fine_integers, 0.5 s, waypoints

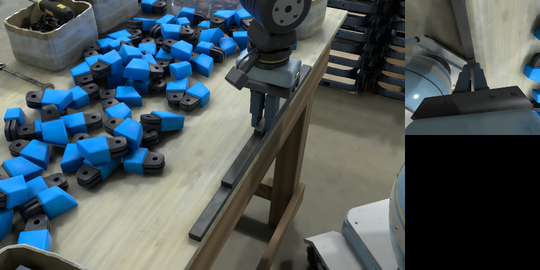R 145 539 41, 0 0 -100, 71 70 0, 13. Camera -424 818 541, 73 -21 -65, -30 -95 -2
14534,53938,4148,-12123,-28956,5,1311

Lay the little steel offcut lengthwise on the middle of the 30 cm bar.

14475,53887,3839,-12114,-28958,-5,3411
